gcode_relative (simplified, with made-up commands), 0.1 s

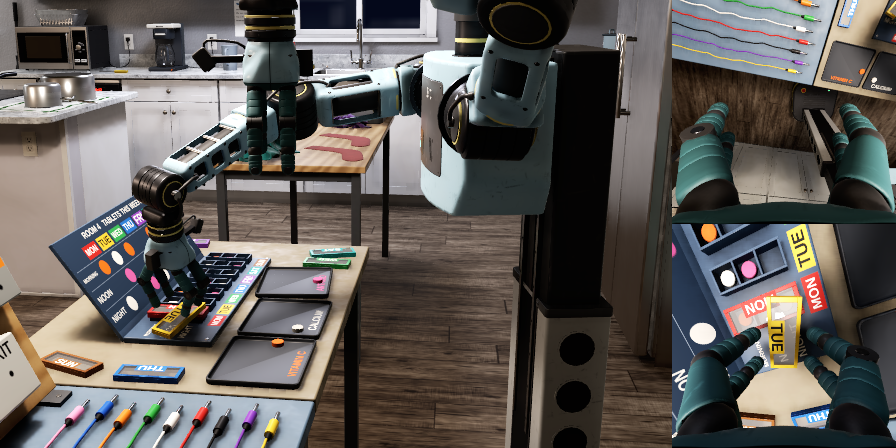R 553 -70 69, -3 -24 -97, -87 49 -9, 47, tips 19 -32 131, 19 31 131, -19 31 131, -19 -32 131. L 358 313 400, 0 0 -100, 0 -100 0, 112, tips 19 66 131, 19 -66 131, -19 -66 131, -19 66 131. Base. Camera 318 1277 572, -3 -96 -26, -100 4 -1

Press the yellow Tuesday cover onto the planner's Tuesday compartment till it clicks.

T1 G91 G1 X0.6 Y-2.0 Z-8.6 A-0.6 B0.2 C0.0 S47.2
